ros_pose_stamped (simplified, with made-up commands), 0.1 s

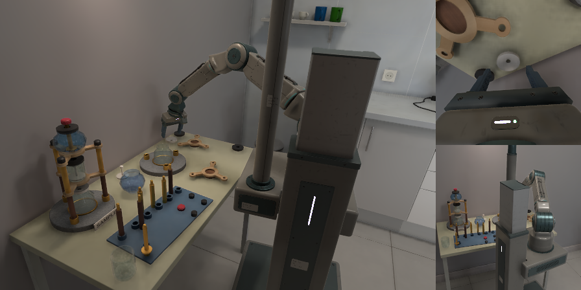R 340 652 46, 19 28 -94, -82 57 0, 77. Base. Camera -848 70 622, 86 25 -44, 30 -95 4
pose: {position: {x: 0.3399, y: 0.6516, z: 0.0460}, orientation: {x: -0.455, y: 0.874, z: 0.080, w: 0.152}}
gripper: {position: 0.0772}
base: {forward: 0.0000, left: 0.0000, turn_left: 0.000}

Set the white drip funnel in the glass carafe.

pose: {position: {x: 0.3399, y: 0.6518, z: 0.0427}, orientation: {x: -0.454, y: 0.874, z: 0.080, w: 0.152}}
base: {forward: -0.0001, left: 0.0000, turn_left: 0.000}
